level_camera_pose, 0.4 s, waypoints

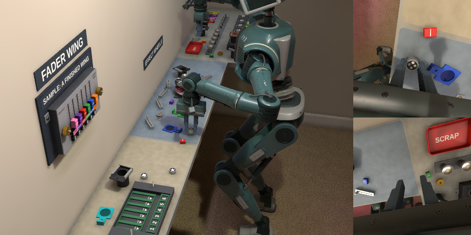R 120 867 2257, 1 100 0, 23 0 97, 32. L 54 990 1520, 0 100 1, -97 0 24, 24. Base. Camera 1885, 0 53 85, 100 0 0
R530717814501600500523500597032 L514747630500600501403500524024 B500500500

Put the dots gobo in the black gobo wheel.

L514728635499600501404499527015
